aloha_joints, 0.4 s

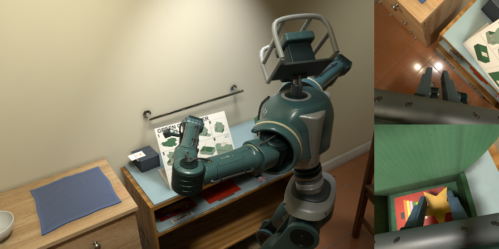R joints 58 117 -120 108 -1 -13 109, 177 -626 822, 44 -31 -84, -58 -81 0, 41. L joints 105 64 -99 134 79 -81 71, 396 221 1038, 35 -2 -94, 0 -100 2, 20. Torso joints 424. Base. Camera -173 1117 1765, 45 -77 -46, -88 -47 -7
[1.831, 1.118, -1.723, 2.337, 1.382, -1.414, 1.237, 0.18, 1.021, 2.038, -2.087, 1.891, -0.024, -0.234, 1.902, 0.37, 0.424, 0.000, 0.000, 0.000]

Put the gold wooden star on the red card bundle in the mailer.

[1.831, 1.118, -1.723, 2.337, 1.381, -1.414, 1.237, 0.18, 1.150, 1.998, -2.221, 1.838, -0.081, -0.246, 1.932, 0.33, 0.424, 0.000, 0.000, 0.000]
